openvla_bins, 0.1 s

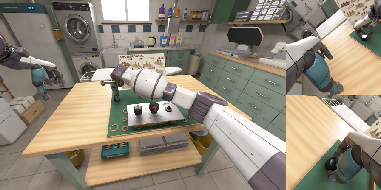R -192 19 778, -1 84 55, -42 -50 76, 25, tips 21 27 153, 22 89 155, 9 54 93. L -406 -26 486, 1 83 55, 1 55 -83, 58, tips 22 -4 153, 22 -112 154, 9 -54 93. Base. Head -10 33. Camera 479, 0 -84 -55

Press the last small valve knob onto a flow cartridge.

128 128 128 128 128 128 15 128 130 128 127 131 128 128 128 128 128 128 128 128 128 128 125 128 128 128 128 128 128 128 128 128 128 128 128 128 128
